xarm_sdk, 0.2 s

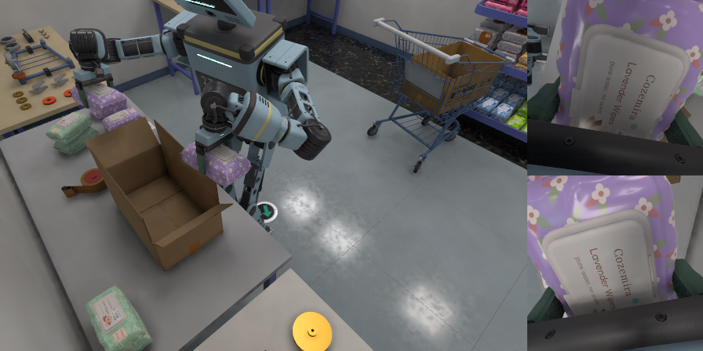R 442 -285 427, 17 0 -99, 99 0 17, 96. L 443 286 425, 17 -1 -99, 99 0 17, 97. Base. Camera 915 806 1098, -55 -40 -73, -58 82 -1
right.set_servo_cartesian([441.6, -285.5, 426.5, 170.4, -0.2, 90.0])
right.set_gripper_position(741)
left.set_servo_cartesian([443.0, 285.5, 425.4, 170.3, 0.4, 89.7])
left.set_gripper_position(748)
base.move(0.0, 0.0, 0.0)

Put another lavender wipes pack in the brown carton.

right.set_servo_cartesian([440.7, -285.8, 428.1, 170.4, -0.2, 90.0])
right.set_gripper_position(708)
left.set_servo_cartesian([442.1, 285.2, 427.2, 170.2, 0.4, 89.7])
left.set_gripper_position(715)
base.move(15.8, 27.6, -3.0)
